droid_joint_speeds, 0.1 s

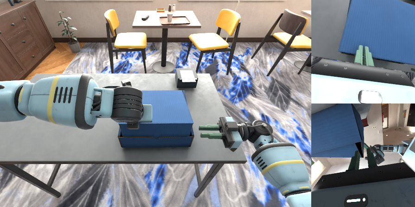R joints 39 26 -13 73 -61 86 -90, 481 -181 118, 2 100 0, -100 2 2, 22. L joints 105 25 -98 112 52 -82 91, 503 66 170, 50 0 -87, 0 -100 0, 5. Torso joints 465. Base. Head 0 46. Camera 157 0 604, 70 0 -72, 0 -100 0

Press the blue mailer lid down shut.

[0.02, 0.07, 0.00, 0.00, 0.06, 0.03, 0.01, 0.80, 0.01, -0.01, 0.01, 0.00, 0.01, -0.01, 0.00, 0.93, -0.003, 0.000, 0.000, 0.00, 0.00, 0.00]
